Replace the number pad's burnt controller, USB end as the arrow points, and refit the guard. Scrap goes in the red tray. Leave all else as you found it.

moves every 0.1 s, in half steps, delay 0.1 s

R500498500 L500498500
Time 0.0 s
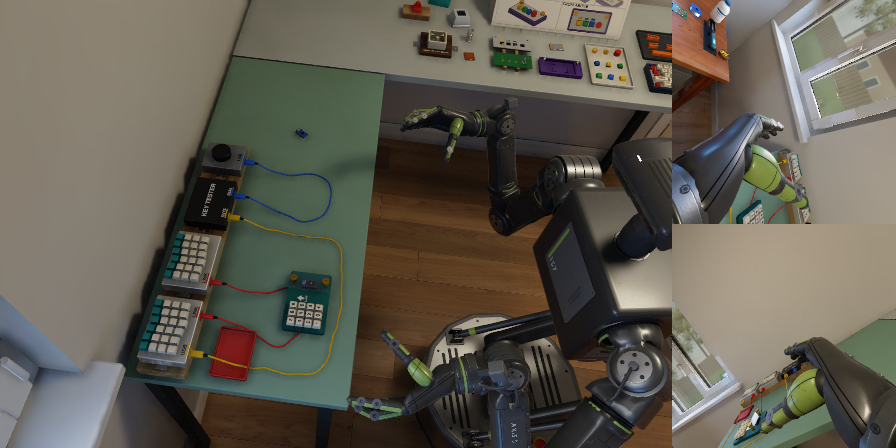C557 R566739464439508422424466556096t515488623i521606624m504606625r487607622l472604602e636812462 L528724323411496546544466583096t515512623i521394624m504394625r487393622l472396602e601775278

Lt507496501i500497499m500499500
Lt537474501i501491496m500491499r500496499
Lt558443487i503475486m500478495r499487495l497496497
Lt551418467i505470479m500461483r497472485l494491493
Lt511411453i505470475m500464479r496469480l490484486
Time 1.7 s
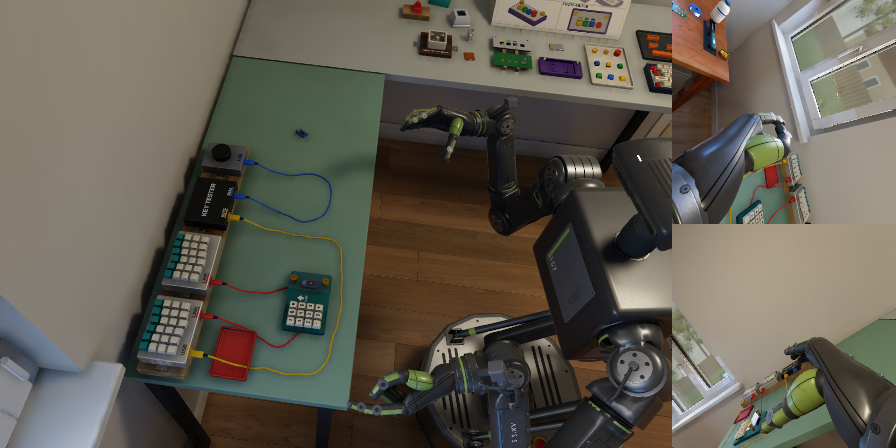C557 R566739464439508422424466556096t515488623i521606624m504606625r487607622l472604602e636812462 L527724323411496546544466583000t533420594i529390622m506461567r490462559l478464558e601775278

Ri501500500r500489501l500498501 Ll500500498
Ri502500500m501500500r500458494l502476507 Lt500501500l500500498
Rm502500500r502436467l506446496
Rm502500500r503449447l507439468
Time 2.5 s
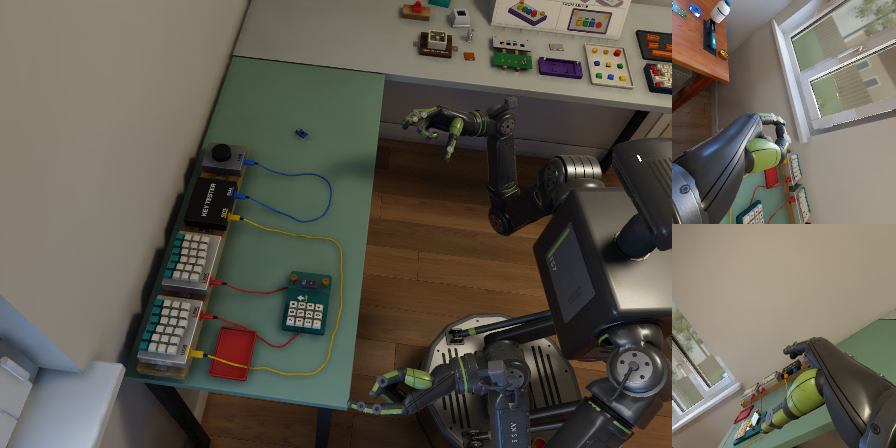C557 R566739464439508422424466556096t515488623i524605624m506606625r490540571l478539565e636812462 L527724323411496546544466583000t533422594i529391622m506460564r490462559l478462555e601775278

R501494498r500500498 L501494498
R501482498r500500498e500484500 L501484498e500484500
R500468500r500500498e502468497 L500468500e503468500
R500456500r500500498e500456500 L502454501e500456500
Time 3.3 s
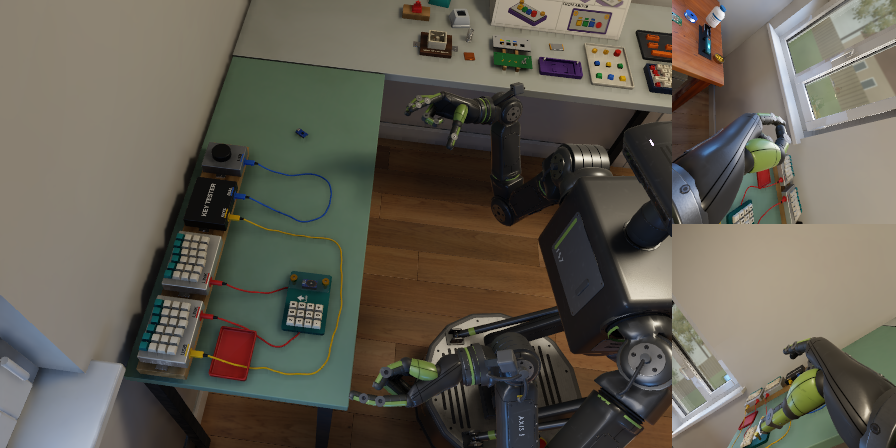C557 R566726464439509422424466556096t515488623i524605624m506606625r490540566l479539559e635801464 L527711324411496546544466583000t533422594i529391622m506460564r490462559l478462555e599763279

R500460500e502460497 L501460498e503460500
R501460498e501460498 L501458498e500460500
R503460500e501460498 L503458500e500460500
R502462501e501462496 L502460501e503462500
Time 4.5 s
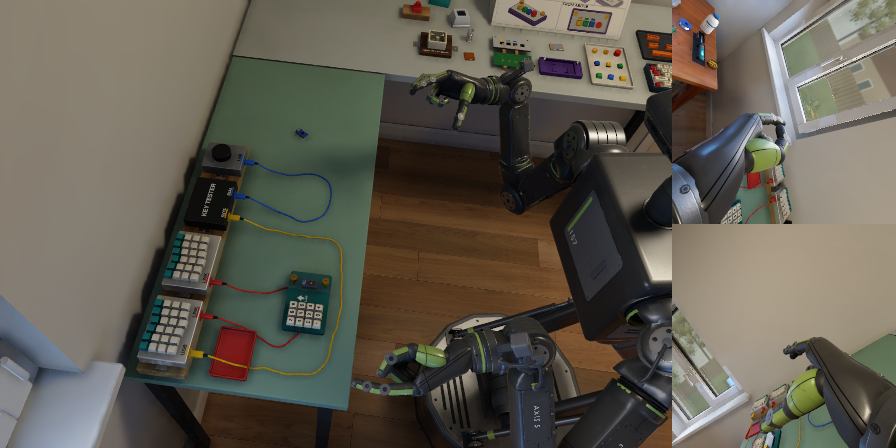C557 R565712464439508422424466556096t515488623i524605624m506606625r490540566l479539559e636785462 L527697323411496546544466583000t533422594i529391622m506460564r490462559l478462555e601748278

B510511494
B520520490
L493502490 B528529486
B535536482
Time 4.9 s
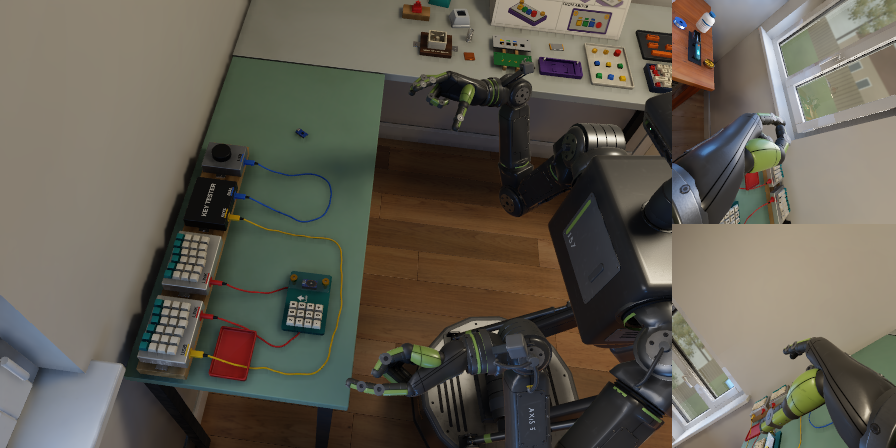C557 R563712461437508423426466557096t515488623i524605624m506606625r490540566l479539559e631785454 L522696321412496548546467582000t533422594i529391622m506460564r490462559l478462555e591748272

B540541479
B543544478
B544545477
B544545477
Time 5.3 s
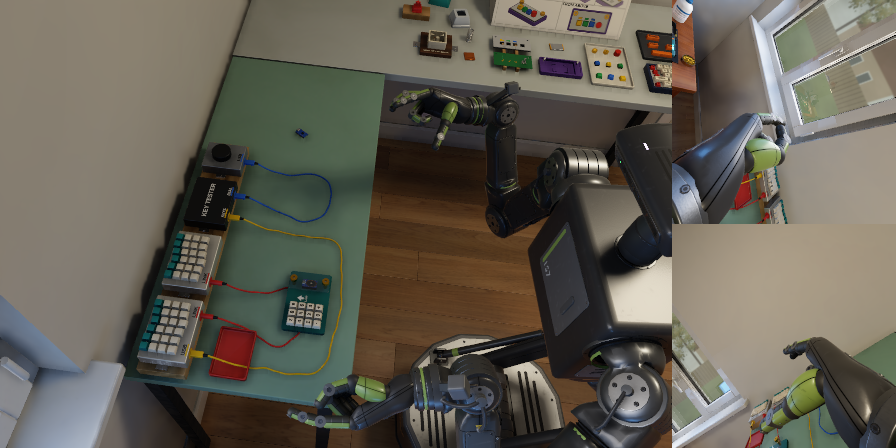C557 R552712448433509426429466561096t515488623i524605624m506606625r490540566l479539559e622785441 L503697311415496553551466579000t533422594i529391622m506460564r490462559l478462555e573748261

B542543479
R502498501 B537538481
B531532484
B524525487
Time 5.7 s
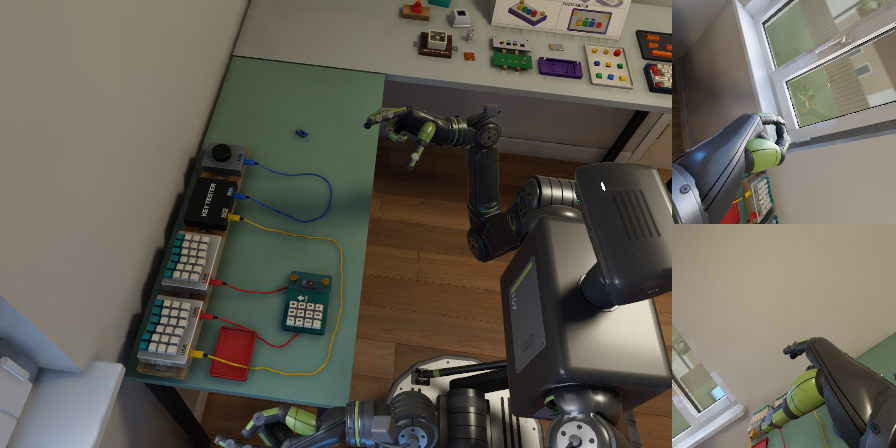C557 R538712435428509431433466566096t515488623i524605624m506606625r490540566l479539559e608785424 L480697301419496558556466576000t533422594i529391622m506460564r490462559l478462555e547748247

B516517491
B507507496
hold
hold
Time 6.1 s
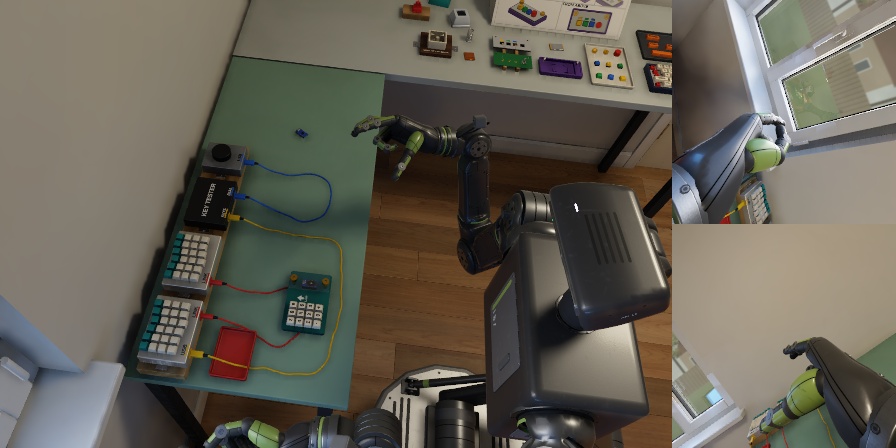C557 R532712431426509433435466568096t515488623i524605624m506606625r490540566l479539559e602785417 L471697298420496560558466574000t533422594i529391622m506460564r490462559l478462555e536748242

hold
hold
hold
hold
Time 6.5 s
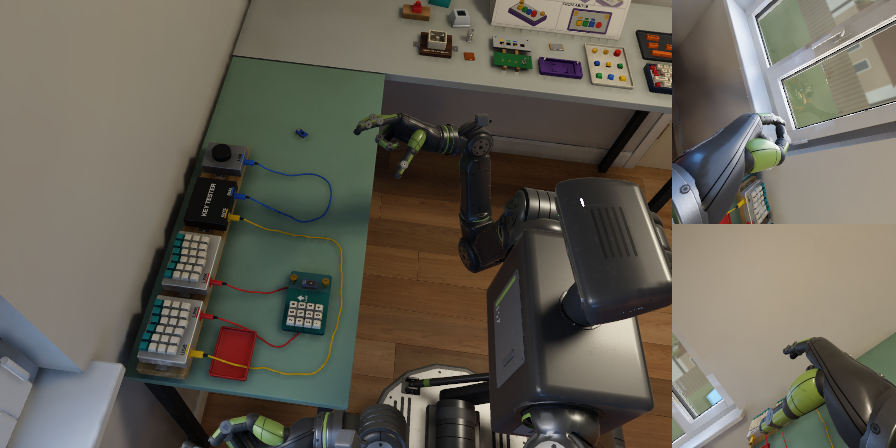C557 R534712432426508433435466568096t515488623i524605624m506606625r490540566l479539559e602785417 L472696299420496560558466574000t533422594i529391622m506460564r490462559l478462555e537748242

hold
hold
R503494500t500503501i500496501m500496500
R503492500t500512501i500485501m500488500
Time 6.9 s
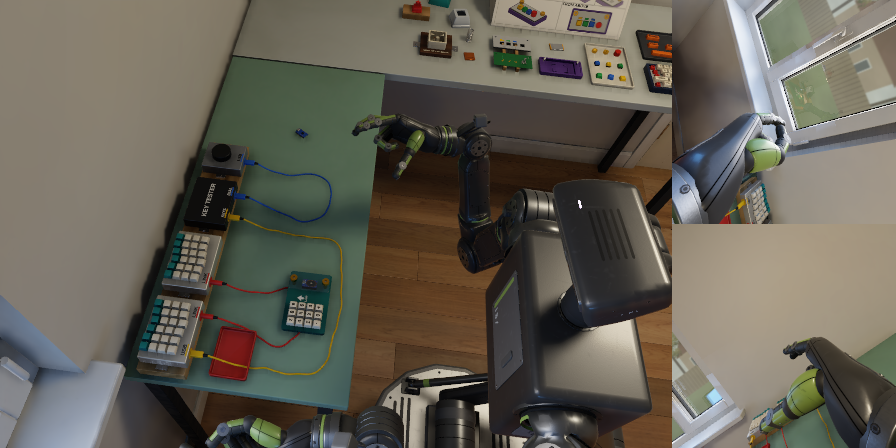C557 R533712432426509433435466568096t515488623i524605624m506606625r490540566l479539559e602785417 L472697299420496560558466574000t533422594i529391622m506460564r490462559l478462555e536748242

R501492498m500488500
Rt500513500i500489500m500488500
Rt500511500i500489500m500488500
Rt500513500i500488500m500488500
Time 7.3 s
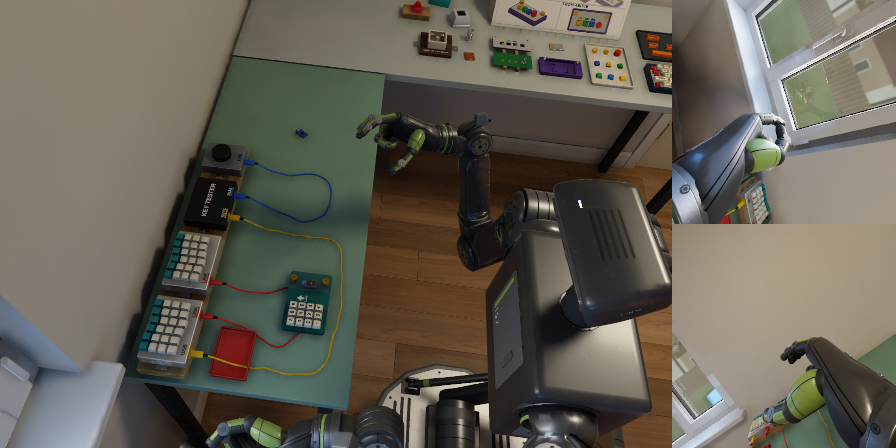C557 R533711431426509433435466568077t515500624i524590625m506594625r490540566l479539559e602784419 L472697299420496560558466574000t533422594i529391622m506460564r490462559l478462555e536748242

Rt500514500i500489500m500488500
Rt500512500i500488500m500488500
R503498500t500510500i500488500m500488500
Rt500509500i500494500m500488500
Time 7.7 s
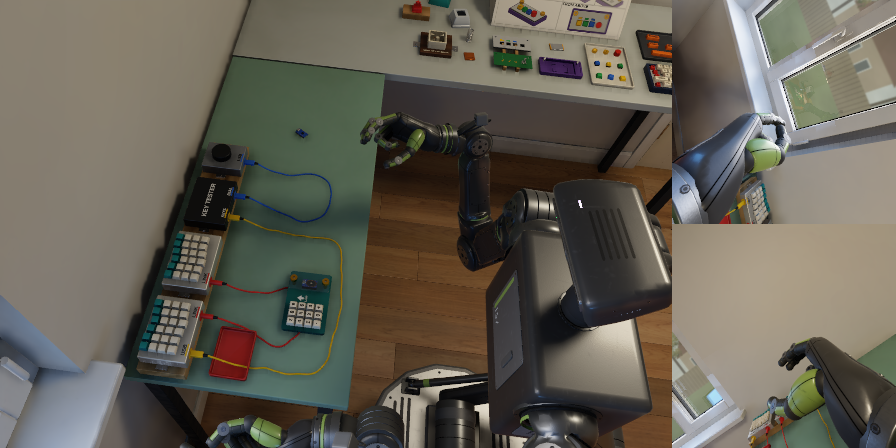C557 R533711431426508433435466568047t515516624i524576626m506578625r490540566l479539559e602784418 L472697299420496560558466574000t533422594i529391622m506460564r490462559l478462555e536748242

Rt500508500i500494500m500495500
R503498500t500503500i500497500m500496500
Rt500503500
Rt501509498i499494498m500494498r500501499l500500499
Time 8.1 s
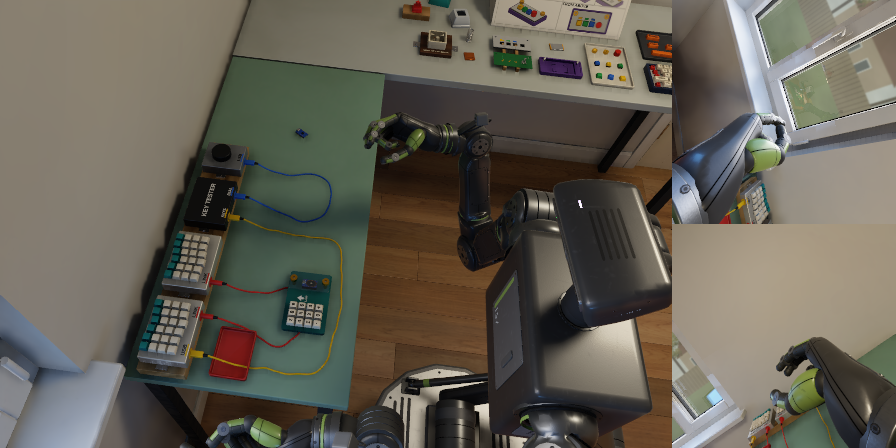C557 R533711431426508433435466568028t515525624i524567626m506568625r490540566l479539559e602784419 L472697299420496560558466574000t533422594i529391622m506460564r490462559l478462555e536748242

R501498498t500505499i500497499m500497499l500501500
R500498497500498500500t499500500i500501500m501500500r500501500l500500501
R496498492500496500500t499496501m500502501r500500501l500500501
R491498489498494499500m500502501
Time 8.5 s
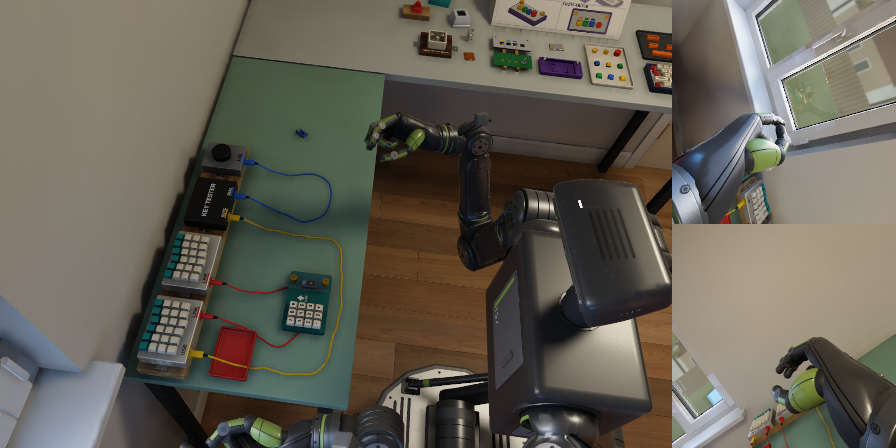C557 R533711431427509433434466567019t515530624i523564625m506564624r490541566l479539559e602784419 L472697299420496560558466574000t533422594i529391622m506460564r490462559l478462555e536748242

R486496482497492498500e482498502
R481496479497488498500e474498501
R475496473497486498500e473496503
R473496466498484496500e472494505
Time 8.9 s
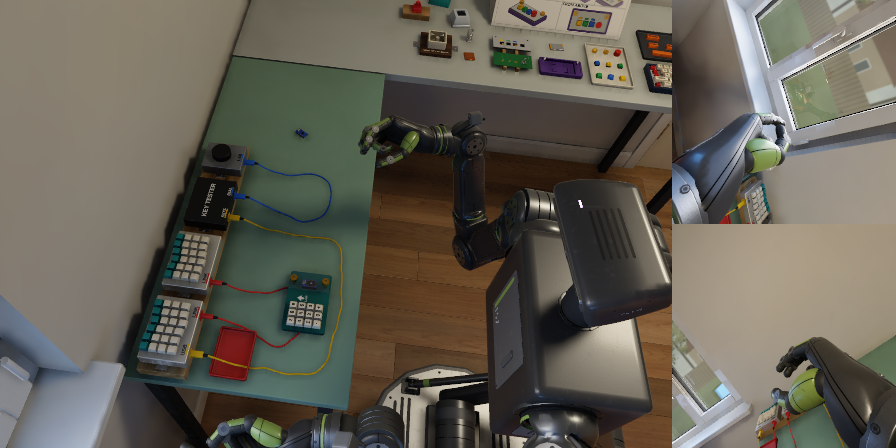C557 R530710428431508428430468563024t515527624i523566625m506566625r490540566l478539560e598784419 L472697299420496560558466574000t533422594i529391622m506460564r490462559l478462555e536748242

R472494460499482494500e468492507
R471494455499480494500e465492507
R468494448500478493500e461490506
R466494441501476491500e457488509
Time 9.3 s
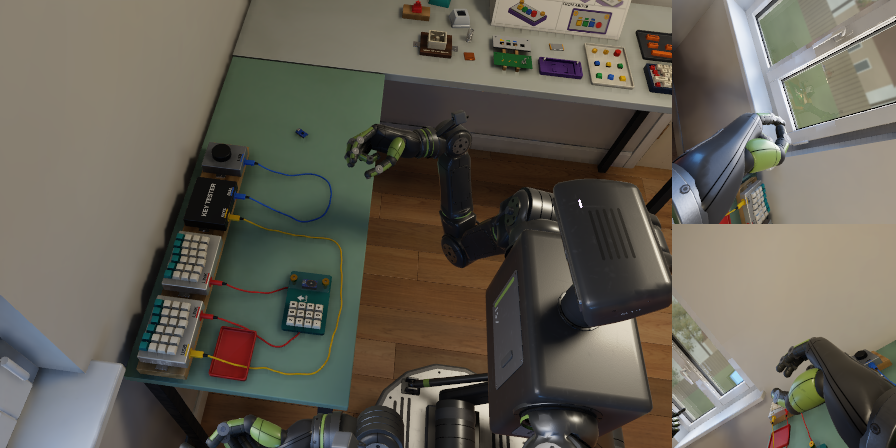C557 R523710419442509419420472554024t515527624i523566625m506566625r490540566l478539560e592782420 L472697299420496560558466574000t533422594i529391622m506460564r490462559l478462555e536748242

R468494435503476490500e454484509
R470494429504474488500e453482508
R470494422507472487500e450478508
R472496419509472487500e448476507
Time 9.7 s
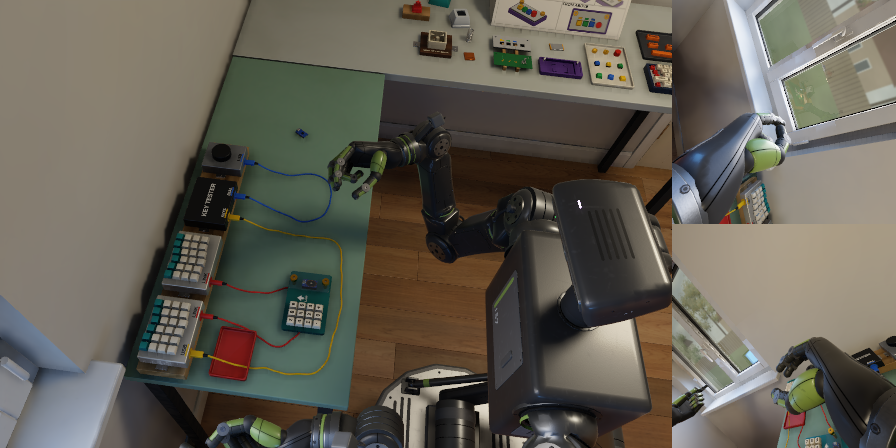C557 R516709404460515410410478537024t515527624i523566625m506566625r490540566l478539560e582779422 L472697299420496560558466574000t533422594i529391622m506460564r490462559l478462555e536748242

R474500415513474485500e448474507
R478504413516474484500e447470509
R484508410518474481500e447466509
R488514410523476482500
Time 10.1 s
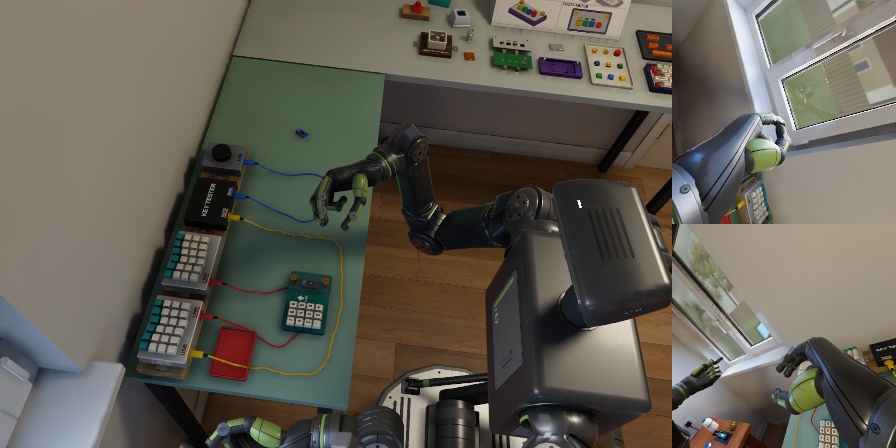C557 R511709385481527405402486515024t515527624i523566625m506566625r490540566l478539560e570773424 L472697299420496560558466574000t533422594i529391622m506460564r490462559l478462555e536748242

R491518413526478481500
R496526416530482479500e448456507
R500532421534484480500e451452510
R500538428537488482500e453450508
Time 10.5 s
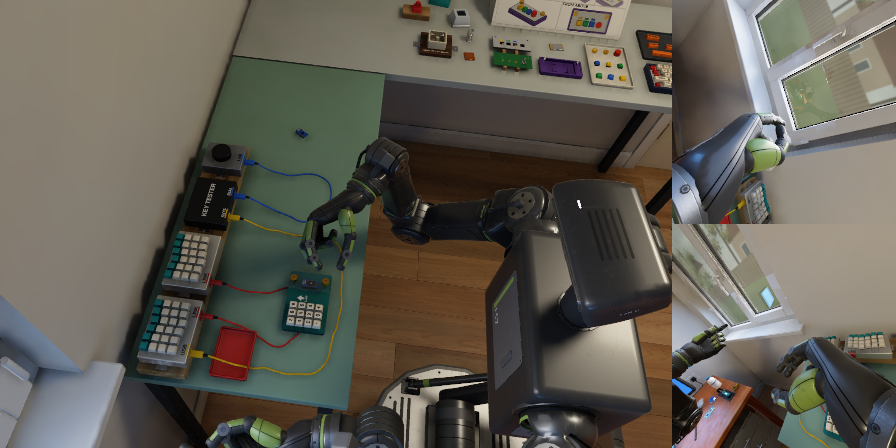C557 R509715366502546411400500497024t515527624i523566625m506566625r490540566l478539560e559764425 L472697299420496560558466574000t533422594i529391622m506460564r490462559l478462555e536748242

R503544438539490484500e455446507
R503550448542494483500e458444507
R506550457542498483500e459440505
R510550463540500482500e460438504
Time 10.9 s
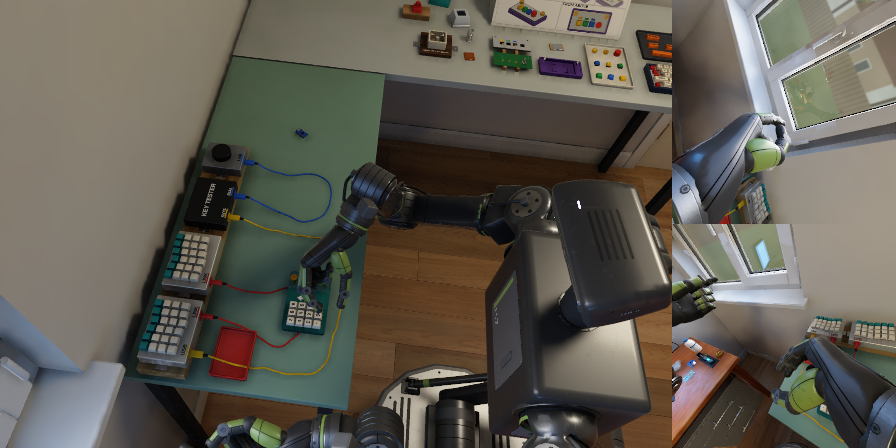C557 R509725353516568429402515492024t515527624i523566625m506566625r490540566l478539560e549753426 L472697299420496560558466574000t533422594i529391622m506460564r490462559l478462555e536748242

R513548468537504482500e463436500
R518542471536508481500e464432499
R522540476531512480500e468428500
R523538482530516479500e471426499
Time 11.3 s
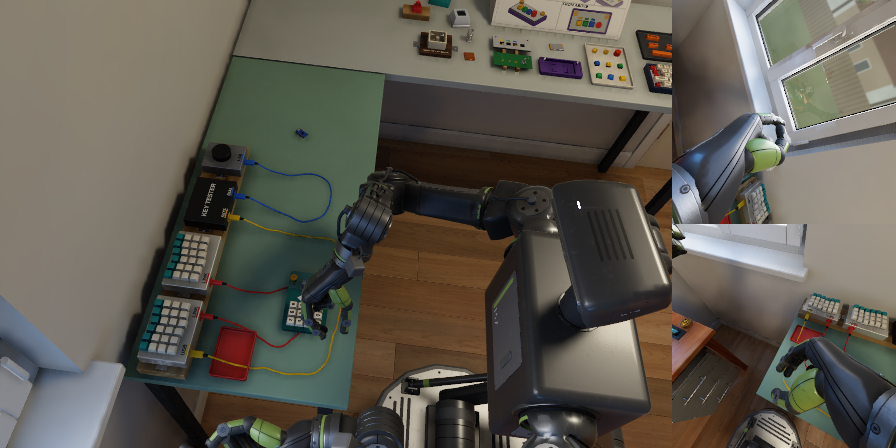C557 R511736346525583450405530502024t515527624i523566625m506566625r490540566l478539560e541739427 L472697299420496560558466574000t533422594i529391622m506460564r490462559l478462555e536748242

R521538491528520481500e475424497
R522536501528526481500e479420495
R518534513529532484500e483422493
R513532524529534487500e489422495
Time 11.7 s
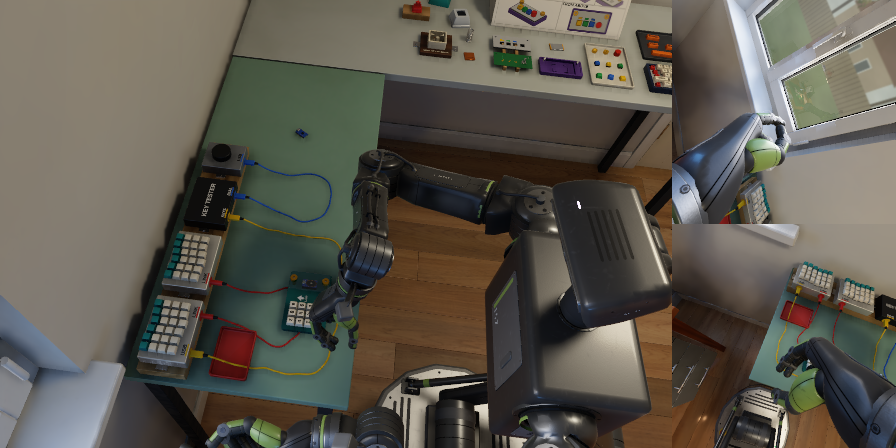C557 R516746344531588465414542528024t515527624i523566625m506566625r490540566l478539560e534718425 L472697299420496560558466574000t533422594i529391622m506460564r490462559l478462555e536748242

R506530533529538491500e493424493 Le500500500
R501526543529542494500e497424493
R498524550530542497500e500434493
R494514557527542500500e505434493
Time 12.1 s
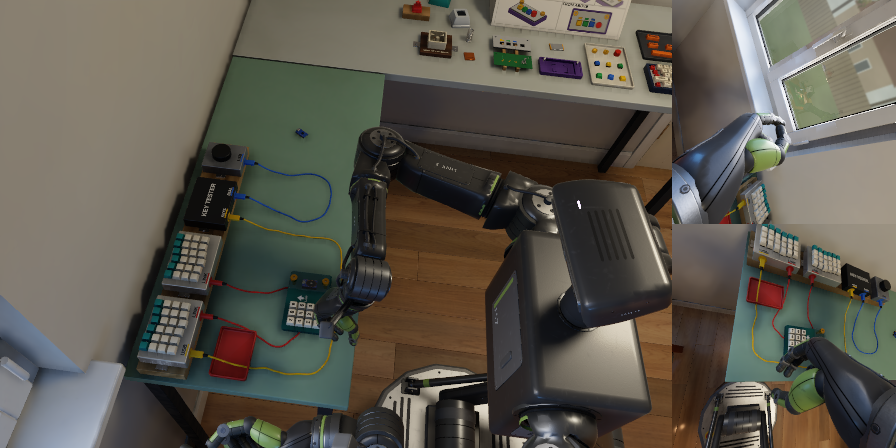C557 R517753351529592475427538557024t515527624i523566625m506566625r490540566l478539560e534705425 L472697299420496560558466574000t533422594i529391622m506460564r490462559l478462555e536748242

R491510560525544503500e508438496
R492506563525544506500e511440495
R491500565524542507500e512444494
R490496562523540509500e512450494
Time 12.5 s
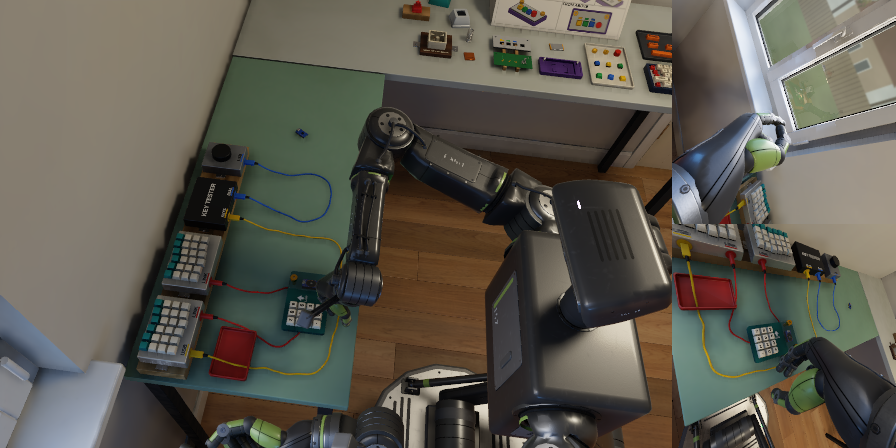C557 R514755364520597484450524583024t515527624i523566625m506566625r490540566l478539560e535692424 L472697299420496560558466574000t533422594i529391622m506460564r490462559l478462555e536748242

R491492560520536510500e513454495
R494490557517534510500e513458495
R494488553516532509500e513464495
R496488546515528510500e512470494
